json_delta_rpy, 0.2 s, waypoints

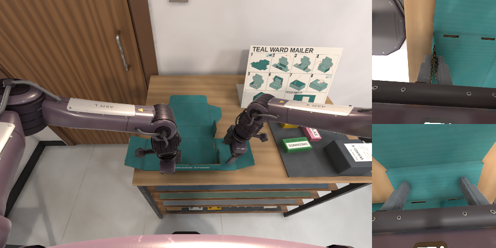R 488 -177 16, 0 20 -98, -100 0 0, 89. L 408 62 54, 10 1 -100, 100 1 10, 9. Base. Head 0 53. Camera 127 1 687, 61 0 -80, 0 -100 0

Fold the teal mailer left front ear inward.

{"right": {"position": {"x": -2.0, "y": 0.8, "z": -8.5}, "rotation": {"roll": 0.3, "pitch": 0.1, "yaw": 0.3}}, "left": {"position": {"x": 3.8, "y": -2.7, "z": -0.6}, "rotation": {"roll": -0.6, "pitch": -0.6, "yaw": -0.1}, "grip": 0.40}, "base": {"forward": 0.0, "left": -0.1, "turn_left": 0.0}, "head": {"pan": -0.1, "tilt": -0.1}}
